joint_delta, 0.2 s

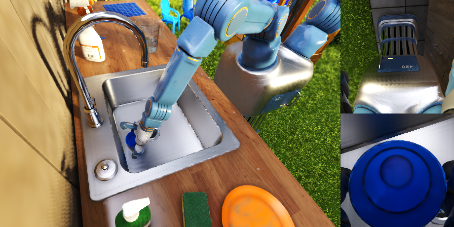R joints 64 50 -18 92 122 -7 7, 123 -699 72, -13 -35 -93, -94 35 0, 91, tips 0 -58 116, 15 56 117, -15 56 117. L joints -38 23 -4 106 -17 64 133, 379 -8 438, 0 0 -100, 0 -100 0, 115, tips 0 72 116, 15 -71 117, -15 -71 117. Torso joints 260. Camera 491 -760 687, -57 31 -76, 38 92 8

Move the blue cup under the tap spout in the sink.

R500500500500500500500492t500504500i500495500m500495500
